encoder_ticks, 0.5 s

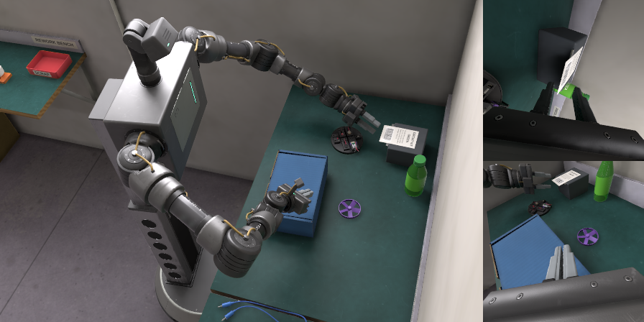R joints 79 33 -123 112 5 -26 -100, 513 -41 170, 43 69 -58, 85 -53 0, 3. L joints 37 42 -59 64 -2 9 -28, 713 340 104, 84 -43 -33, 34 -5 94, 35. Torso joints 914. Base. Camera 696 -1057 1664, -23 59 -78, 97 21 -13
2948,2425,644,3327,2100,1749,909,3,2471,2520,1380,2779,2030,2145,1726,35,914,0,0,2048

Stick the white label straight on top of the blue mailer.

2948,2424,644,3328,2100,1748,909,6,2521,2457,1371,2665,2009,2185,1715,35,914,0,0,2048
